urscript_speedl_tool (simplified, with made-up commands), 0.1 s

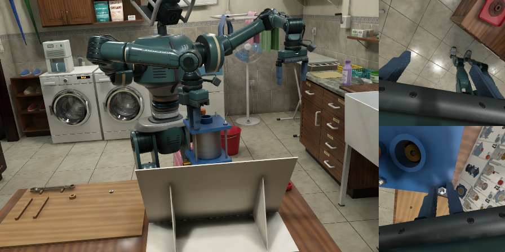R -5 357 1046, 0 100 1, 57 0 -82, 19. L 397 295 1357, 0 100 0, -91 0 -41, 110. Base. Camera 1463, -2 33 95, 100 6 0

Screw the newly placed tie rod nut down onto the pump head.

right: speedl(in_tool([-0.006, -0.001, 0.001, -0.06, 0.03, -2.04]), a=5)
right: rq_move(192)
left: speedl(in_tool([0.000, 0.000, 0.000, 0.00, 0.00, 0.00]), a=5)
left: rq_move(0)
set_base([0.000, 0.000, 0.00])
